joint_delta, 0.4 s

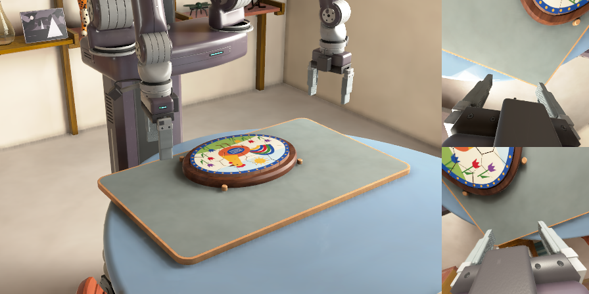R joints 11 22 28 113 1 17 -87, 371 -248 136, 0 0 -100, 97 -26 0, 94. L joints 18 27 20 116 -1 17 -95, 369 292 137, 0 0 -100, -98 -21 0, 94. Torso joints 682. Base. Camera 1406 -833 688, -73 53 -43, 59 81 0

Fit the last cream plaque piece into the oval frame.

done
